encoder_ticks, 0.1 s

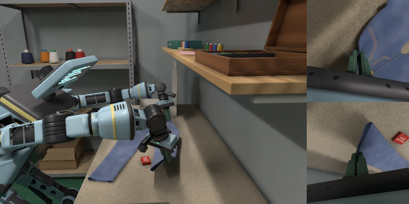R joints 146 22 -116 44 -49 74 -42, 736 -209 117, 21 34 -92, -85 53 1, 4. L joints 125 37 -69 43 91 -86 -44, 728 375 70, 26 -30 -92, -76 -65 0, 7. Torso joints 255. Base. Camera 756 -986 561, -9 96 -27, 100 9 -1
3710,2297,734,2550,1491,2887,1572,4,3472,2472,1266,2542,3081,1066,1549,7,255,0,0,2048

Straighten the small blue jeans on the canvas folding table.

3749,2306,746,2576,1490,2938,1552,2,3490,2469,1270,2527,3087,1018,1477,8,255,0,0,2048
